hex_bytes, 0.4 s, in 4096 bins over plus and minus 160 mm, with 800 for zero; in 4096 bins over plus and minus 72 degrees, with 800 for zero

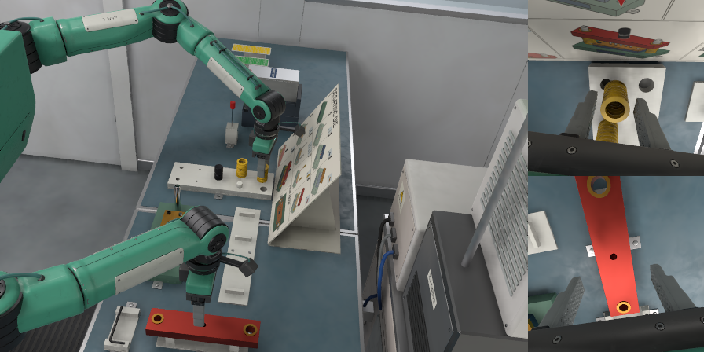R -57 937 718, 0 100 -1, -9 -1 -100, 78. L 72 1005 1260, 1 100 1, -26 1 -97, 43. Base. Camera 1070, 5 63 77, 100 -7 0

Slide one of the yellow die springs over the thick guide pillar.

8008008008008008004AA8007F8802800800800FF9800800800
